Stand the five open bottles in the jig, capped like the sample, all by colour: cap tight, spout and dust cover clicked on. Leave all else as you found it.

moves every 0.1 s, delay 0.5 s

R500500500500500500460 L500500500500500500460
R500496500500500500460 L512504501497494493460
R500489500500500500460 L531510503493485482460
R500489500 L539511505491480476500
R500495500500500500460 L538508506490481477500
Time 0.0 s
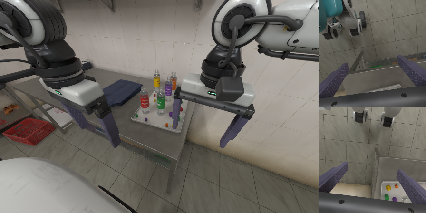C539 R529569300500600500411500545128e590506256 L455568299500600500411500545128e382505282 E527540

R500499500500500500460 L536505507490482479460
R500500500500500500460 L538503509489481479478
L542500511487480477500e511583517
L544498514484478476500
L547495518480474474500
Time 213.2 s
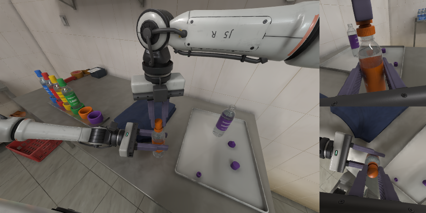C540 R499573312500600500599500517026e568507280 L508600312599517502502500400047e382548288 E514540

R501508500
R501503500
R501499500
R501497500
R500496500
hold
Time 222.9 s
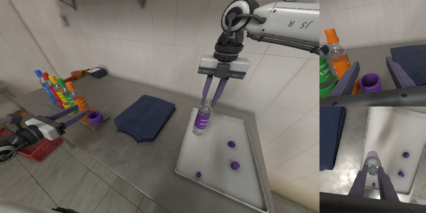C540 R545568333500600500595500468026e591509274 L408589349538517591592500462070e364533229 E514540

R484529497500497500500 L561507483500516500500
R495525499 L563507486500516501500
R499514499 L563507488500516500500
R501505499 L562506489500515500500
R501501500 L561507490499514500500
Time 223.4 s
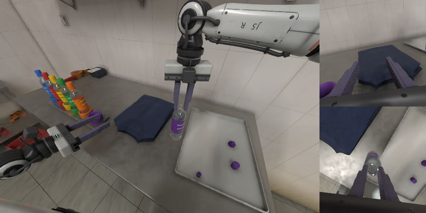C540 R516571328500600500600500499026e574510281 L443593333564517575576500435070e364534238 E514540

L561506491499513500500
L561506494500512501500e525518553
L560505498500511501500e531516553
L558504502500509500500e535516549
L549502507e534512541
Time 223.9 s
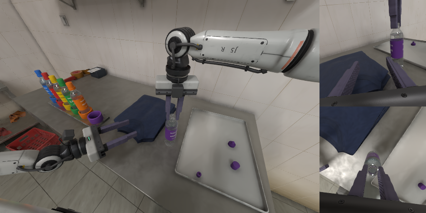C540 R514581327500600500600500500026e574513282 L473596326581517556557500418070e366542257 E514540

L538501511500501500500
L529500512
L523500510
L513499506
hold
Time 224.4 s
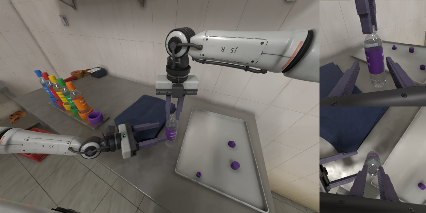C540 R514581327500600500600500500026e574514282 L509599325592517536537500407070e384553289 E514540

L499500501
hold
R500500500500500500517 L500500500500500500496
hold
hold
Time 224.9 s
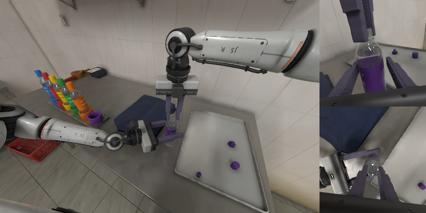C540 R514581327500600500600500500026e574514282 L522599329592517536536500407070e393554297 E514540

hold
L500500500500500500496
hold
L500500500500500500496
hold
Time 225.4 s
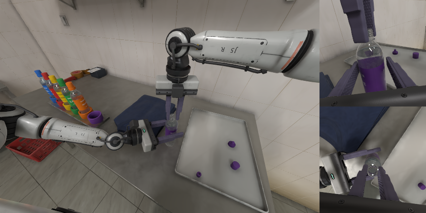C540 R514581327500600500600500500026e574514282 L522599330592517536537500407068e393554298 E514540

L500500500500500500496
hold
L500501500500500500496
hold
R500498500 L500501500500500500496
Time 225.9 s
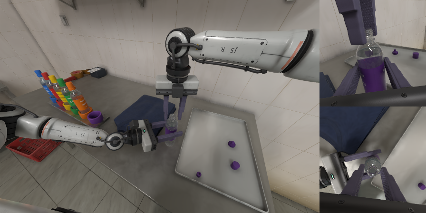C540 R514581327500600500600500500043e574514282 L522599330592517536537500407058e393554298 E514540

R501487500
R504474500500497500500
R518469499500489500500
R534473498500481500500
R547494498499476500500
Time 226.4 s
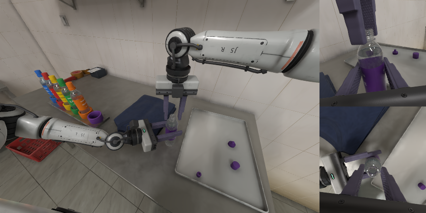C540 R514581327500600500600500500043e574514282 L522599330592517536537500407052e393554298 E514540

R552516498499473500500e542511488
R552530497500470500500e543517487
R550533497500469500500e540520486
R549533497500468500500
R549533498500467500500
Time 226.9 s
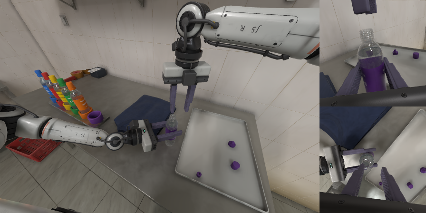C540 R522569327500600501599500515043e579509279 L522599330592516536537500407051e393554298 E514540

R549533497500467499500
R549533497500468499500
R550533498500469499500
R550534498500470500500
R549536497500473500500
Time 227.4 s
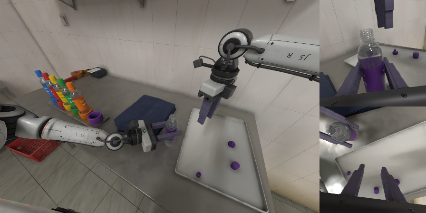C540 R549583325499600500576500565043e602519271 L522599330592517536537500407051e393555297 E514540

R545536497500476500500
R534533498500484499500
R520527499500491499500
R509515500
hold
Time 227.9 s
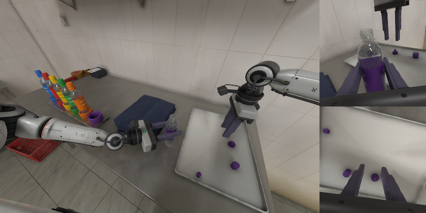C540 R576601324500600500527500596043e617530261 L522599330592517536537500407051e393554297 E514540

hold
hold
R499508501
R499517501e498503501
R500520500
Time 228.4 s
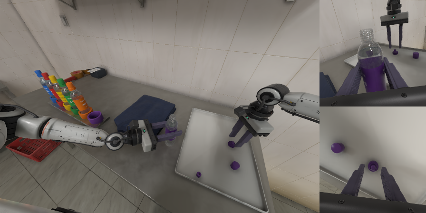C540 R592617323500600500501500600043e622538255 L522599330592517536537500407051e393554297 E514540

R500517501
R500511500
hold
hold
R500501500500499500481
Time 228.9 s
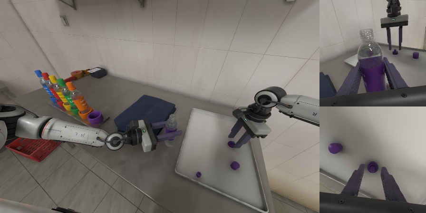C540 R591620323500600500501500600043e621539256 L522599330592517536537500407051e393554298 E514540

hold
R500500500500500500500
hold
hold
hold
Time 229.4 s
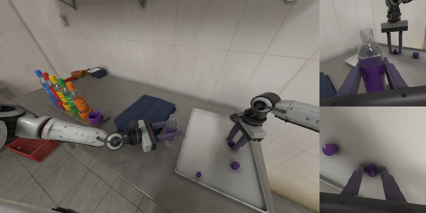C540 R591625323500600500501500600043e621540256 L522599330592517536537500407051e393554298 E514540

hold
hold
R498488498500500500490
R492475493500498500500
R479468483500490500500
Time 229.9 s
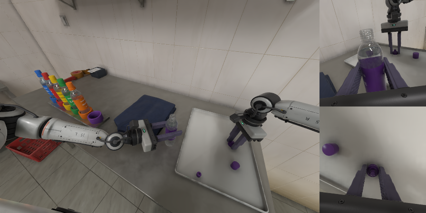C540 R591625323500600500500500600030e621540256 L522599330592517536537500407051e393554297 E514540

R467467474500482500500
R461469468500477500500
R458472466499474500500
R457473466498472500500
R457473467498470501500e494485506
R455471474499468501500e489482512
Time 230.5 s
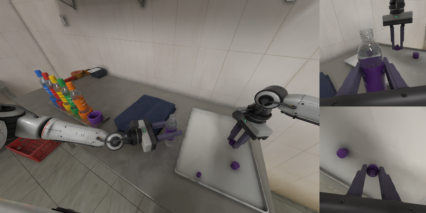C540 R585614318500600501490499600030e622537254 L522599330592517536537500407051e393554297 E514540

R453470482499468500500
R452469495499467500500
R453469508499467501500
R456470522500468501500
R458472531500470500500
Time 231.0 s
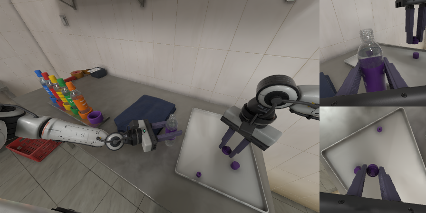C540 R563598300500600501442500582030e622529253 L522599330592516536537500407051e393554298 E514540

R460474536500471500500
R461475538501472500500e453488524
R460477540501474501500e451489520
R462483539501478501500
R472498530502485500500
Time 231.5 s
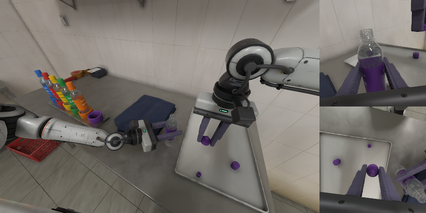C540 R538582304500600500406500534030e607521268 L522599330592516536537500407051e393555298 E514540

R483511518502492500500
R493511509
hold
R501501501
hold
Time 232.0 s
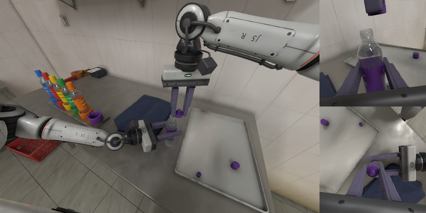C540 R517570323500600498401500488030e580516281 L522599330592516536537500407051e393555297 E514540

hold
R500500500
R500501500
R500503499
R500505499
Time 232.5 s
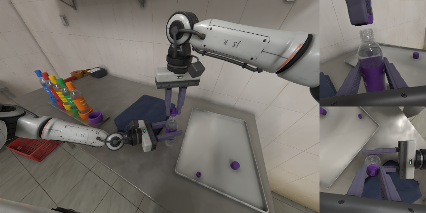C540 R514574327500600500401500483030e574518283 L522599330592516536537500407051e393555297 E514540

R500505500
R500506500
R500507500
R500507500
hold
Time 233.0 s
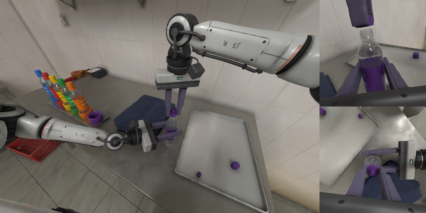C540 R514575326500600500401500483030e574518283 L522599330592516536537500407051e393555297 E514540

hold
R501505500
R502503500
R501502501
R501502502
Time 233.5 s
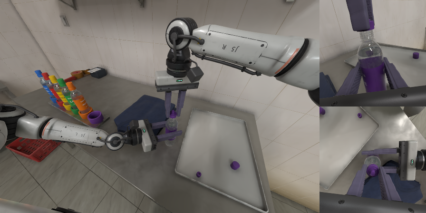C540 R514576327500600501401500483030e575519284 L522599330592516536537500407051e393555298 E514540

R499500501
hold
R498500500
R498500499
R499500498
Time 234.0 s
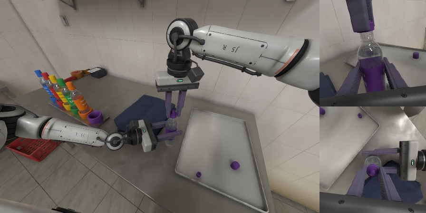C540 R514576327500600500401500483030e575519284 L522599330592517536537500407051e393554298 E514540

hold
R501500499
R501500499
R502500500
hold
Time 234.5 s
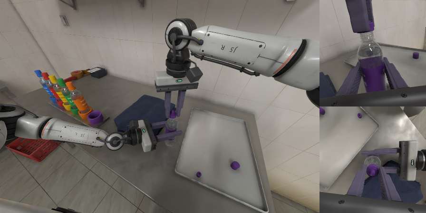C540 R513576326500600500401500483030e574519284 L522599330592516536537500407051e393555297 E514540

R501502501
R499504501
R499504501
L500500500
hold
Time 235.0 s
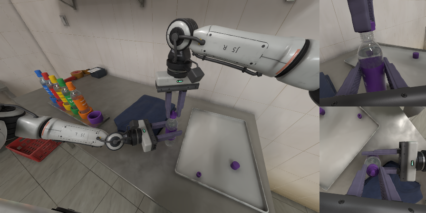C540 R514576326500600500401500483030e575519284 L522599330592517536537500407051e393554297 E514540

hold
R499502501500523500500
R499502501500546500500
R499502501500555500500
R499502501500556500500
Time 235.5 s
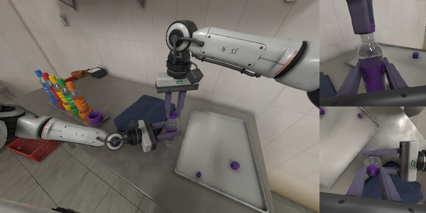C540 R514577326500600500401500483030e575520284 L522599330592517536537500407051e393555298 E514540

R499502501500557500500
R499502501500557500500e499491497
R499502501500557500500
R499502501500556500500
R500502501500556500500
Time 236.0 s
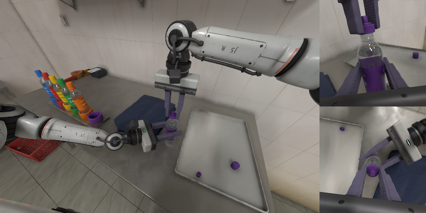C540 R514577326500600500411500545030e574518284 L522599330592517536537500407051e393555297 E514540

R500502501500557500500
R500502501500557500500
R500502501500557500500
R500502501500557500500
R500502501500557500500e497489496
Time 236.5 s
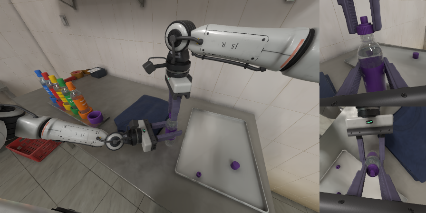C540 R513577327500600500495500600030e574514282 L522599330592517536537500407051e393554297 E514540

R500502501500556500500
R500502501500556500500
R500502501500557500500
R500502501500557500500
R500502501500557500500
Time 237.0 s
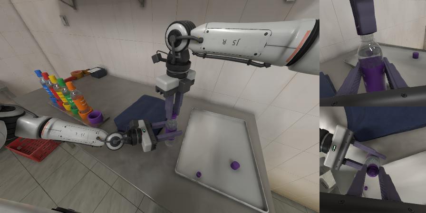C540 R514577327500600500584500554030e573511281 L522599330592517536537500407051e393554297 E514540

R500502501501556501500
R500502501501556500500e495487494
R500502501500557500500
R500502501500557500500
R500502501501553500510
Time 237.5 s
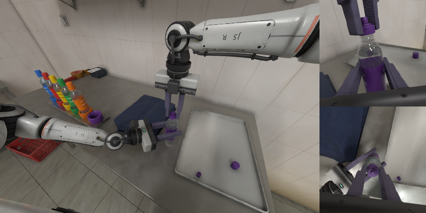C540 R514578327501600500589499454030e571505279 L522599330592517536537500407051e393554298 E514540

R500502501501533500500
R500502501501512500500
hold
hold
R500500500500500500500
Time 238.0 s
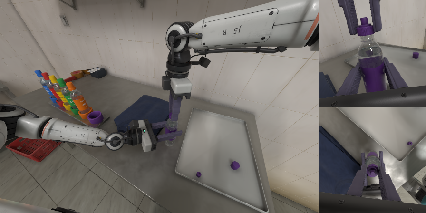C540 R514578327500600499505499400030e568499276 L522599330592517536537500407051e393555298 E514540

R500499500500497500500
R499500500500478500500
R500500500500457500500
R500500501500448500500
R500500501500447500500
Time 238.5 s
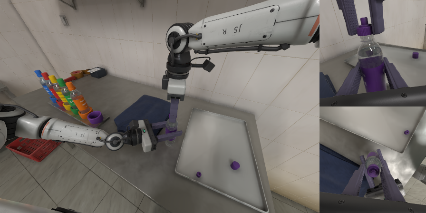C540 R514578327500600500485500401040e567498275 L522599329592517536536500407051e393554297 E514540

R500500500500446500500
R500500500500446500500
R500500500500447500500e504507502
R499500501501447500500
R499500500500446500500
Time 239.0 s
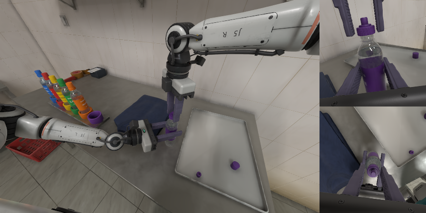C540 R514578327500600500546500411040e569501277 L522599329592517536537500407051e393554297 E514540

R500500500500446500500
R500500500500446500500
R500500499500446500500
R500500499500447500500
R500500500500447500500
